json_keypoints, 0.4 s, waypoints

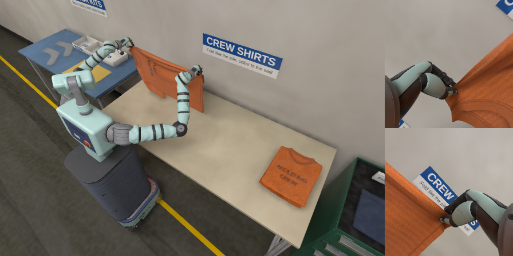R 677 -305 441, 64 -1 -77, 77 -1 64, 0, tips 13 28 105, 18 41 105, 4 40 106. L 685 313 439, 63 0 -77, -77 1 -63, 0, tips 12 -29 105, 18 -42 105, 2 -41 107. Base. Camera -301 -977 1317, 50 39 -77, 58 -82 -3
{"right": {"points": [600.2, -303.6, 533.1, 669.1, -304.9, 434.3, 684.5, -305.2, 447.0], "thumb": [13.1, 28.4, 105.1], "index": [18.4, 40.6, 105.1], "middle": [3.7, 39.9, 105.8]}, "left": {"points": [609.2, 313.1, 531.9, 677.1, 313.4, 432.5, 693.0, 313.2, 445.4], "thumb": [12.2, -28.7, 104.8], "index": [17.9, -41.9, 105.4], "middle": [2.2, -41.4, 106.7]}, "base": [0.0, 0.0, 0.000]}

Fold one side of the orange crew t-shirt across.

{"right": {"points": [556.0, -303.4, 488.7, 614.7, -304.4, 383.6, 631.3, -304.6, 394.8], "thumb": [17.1, 62.2, 88.2], "index": [14.4, 19.7, 93.3], "middle": [4.0, 28.9, 98.9]}, "left": {"points": [564.6, 314.7, 487.5, 622.9, 314.2, 382.1, 639.5, 314.0, 393.2], "thumb": [16.7, -61.1, 87.9], "index": [15.1, -21.0, 94.1], "middle": [4.6, -28.7, 98.9]}, "base": [-0.1, 0.4, 0.001]}
